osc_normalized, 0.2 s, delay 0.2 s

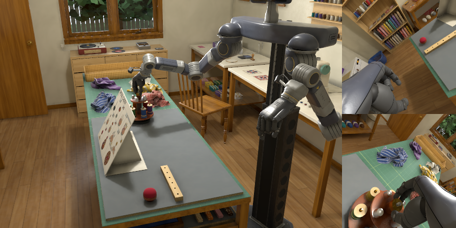R 400 -623 192, 1 0 -100, -4 -100 0, 22, tips 13 28 124, 24 65 125, 6 65 125, -10 41 57, -21 41 52. L 443 357 316, 0 1 -100, -97 26 0, 19, tips 15 -23 124, 15 -70 125, 7 -43 74, -10 -40 66, -21 -39 59. Base. Camera 1309 999 841, -53 -75 -39, -81 58 -2

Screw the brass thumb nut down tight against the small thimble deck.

[-0.005, -0.004, 0.000, -0.009, -0.005, -0.014, 0.85, 0.000, 0.000, 0.000, 0.000, 0.000, 0.000, 0.000, 0.000, 0.000, 0.002, 0.011, -0.005, 0.000, 0.000, 0.000, -0.002, 0.000, 0.001, 0.000, 0.000, 0.000, 0.60, 0.000, 0.000, 0.000, 0.000, 0.000, 0.000, 0.000, 0.000, 0.000, 0.000, 0.000, 0.000, 0.000, 0.000, 0.000, 0.000, 0.000, 0.000]
